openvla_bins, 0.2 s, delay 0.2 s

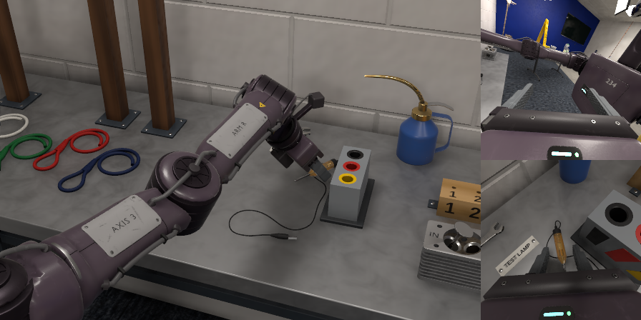R 155 16 1298, 53 49 69, 49 49 -72, 46. L -431 -48 964, 65 51 -56, -71 15 -69, 110. Camera 782, -2 -82 -58

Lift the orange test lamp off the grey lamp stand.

128 128 128 128 128 128 2 128 128 128 128 128 128 255
